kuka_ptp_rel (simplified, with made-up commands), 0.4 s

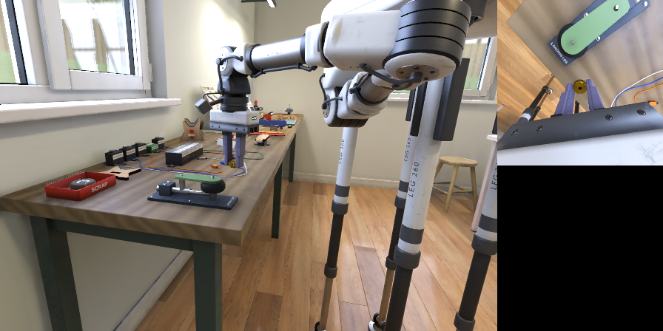R joints -78 106 78 138 70 86 -102, 549 33 85, -1 0 -100, 66 -75 -1, 23. Torso joints 513. Base. Camera 673 672 252, -23 -94 -26, -97 24 2

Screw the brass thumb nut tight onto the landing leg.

PTP_REL {A1 -0.49, A2 1.30, A3 0.58, A4 -4.54, A5 -0.71, A6 0.17, A7 -29.52}
GRIP(0.1)
